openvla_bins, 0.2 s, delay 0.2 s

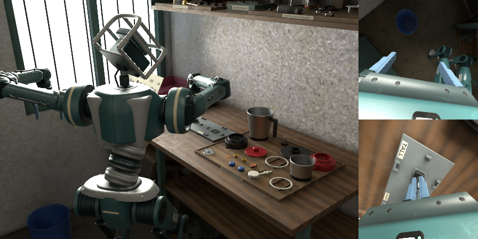R 88 -22 1976, 2 92 38, 25 -37 89, 6. L -626 -14 1730, 2 93 37, 100 0 -8, 110. Base. Camera 779, -3 -93 -38

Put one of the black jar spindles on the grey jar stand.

128 129 128 128 128 128 1 128 128 128 128 128 128 255 128 128 128
